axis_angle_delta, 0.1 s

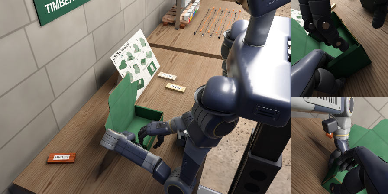R 328 112 954, 30 8 -95, 92 23 30, 47, tips 15 16 125, 21 78 125, 4 78 126, -12 78 121, -28 80 110. L 424 115 868, 1 -5 -100, -8 100 -5, 5, tips 15 -37 124, 21 -57 124, 4 -58 123, -13 -59 122, -28 -60 109. Base. Camera 50 733 1767, 33 -70 -63, -91 -42 -1

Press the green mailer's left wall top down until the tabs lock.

right position: 0.1 -0.1 0.0; rotation: 0.70 -0.50 0.51 0.3; gripper: 4.7; thumb: 0.0 0.0 0.0; index: 0.0 0.0 0.0; middle: 0.0 0.0 0.0; ring: 0.0 0.0 0.0; little: 0.0 -0.1 0.0
left position: 0.1 0.0 -0.1; rotation: 0.69 0.03 0.73 0.1; gripper: 0.0; thumb: 0.0 -0.8 -0.2; index: 0.0 0.5 -0.1; middle: 0.1 0.4 -0.2; ring: 0.0 0.1 0.0; little: 0.0 0.0 0.0
